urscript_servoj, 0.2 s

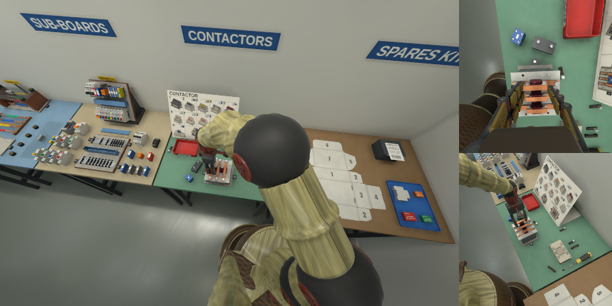R joints -58 14 37 93 0 36 -49, 315 458 128, 0 0 -100, 95 30 0, 55. Torso joints 261. Camera 33 226 933, 43 20 -88, 43 -90 0
servoj([-1.0142, 0.2490, 0.6396, 1.6213, -0.0017, 0.6234, -0.8620])
rq_move(148)
set_torso([0.261])

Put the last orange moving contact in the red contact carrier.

servoj([-1.0145, 0.2580, 0.6421, 1.6159, -0.0012, 0.6194, -0.8540])
rq_move(158)
